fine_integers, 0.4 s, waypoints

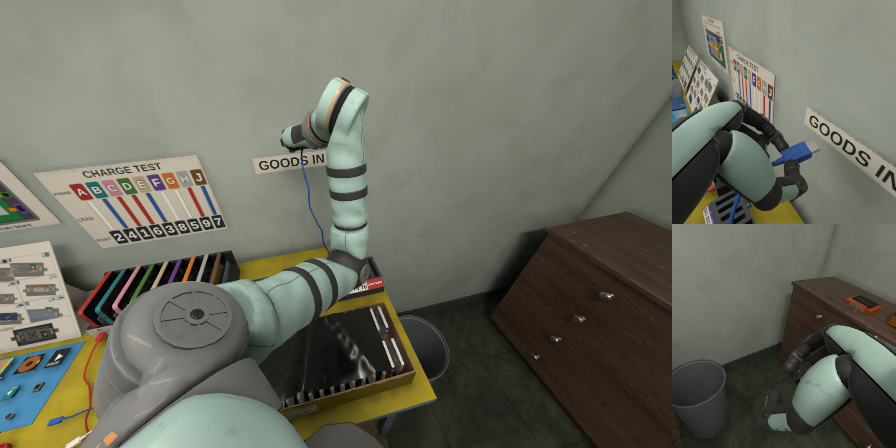R 382 -285 1014, 2 57 -82, 100 -3 0, 14, tips 14 21 91, 14 58 92, 6 37 62. L 411 485 1282, 57 50 -65, 66 -75 -1, 5, tips 16 -26 91, 16 -50 92, 5 -38 52. Base. Head 43 35. Camera 85 59 1462, 56 56 -61, 69 -73 -4
38153,-28523,101403,-19093,-18474,-5974,1351,1434,2122,9088,1412,5772,9166,558,3693,6218,41087,48479,128160,-24448,-9192,-11180,535,1563,-2607,9054,1566,-5018,9188,532,-3785,5242,0,0,0,7577,6176

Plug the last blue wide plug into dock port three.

38195,-28407,101425,-19098,-18468,-5943,1355,1425,2130,9087,1409,5839,9168,559,3694,6229,41218,48654,128075,-24504,-9247,-11163,0,1607,-3511,8662,1704,-4111,8674,532,-3787,5234,-4203,-1294,1001,7574,6177
